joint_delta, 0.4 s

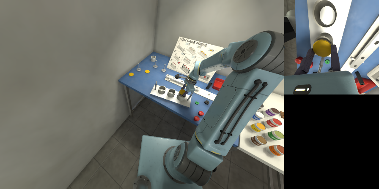R joints 24 29 17 111 -8 50 61, 520 -50 100, 0 21 -98, 100 6 1, 47. Torso joints 507. Camera 14 194 637, 61 8 -79, 13 -99 0

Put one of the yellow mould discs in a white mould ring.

R503505500510505483497490
